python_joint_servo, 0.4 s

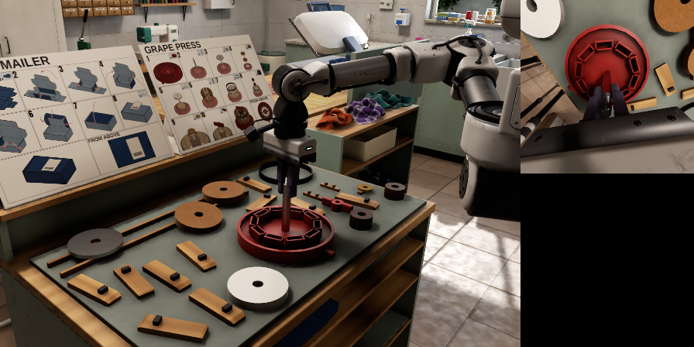R joints 65 110 -87 122 -72 83 156, 642 -11 1011, 0 0 -100, 99 -17 0, 17. Torso joints 668. Base. Camera 94 712 1412, 61 -70 -37, -75 -66 2
arm.servo_j([1.130, 1.912, -1.514, 2.126, -1.249, 1.441, 2.727])
arm.gripper.move(0.017)
torso.move(0.668)
base.move(0.000, 0.000, 0.000)

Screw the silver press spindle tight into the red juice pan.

arm.servo_j([1.126, 1.854, -1.482, 2.126, -1.284, 1.498, 2.297])
arm.gripper.move(0.030)
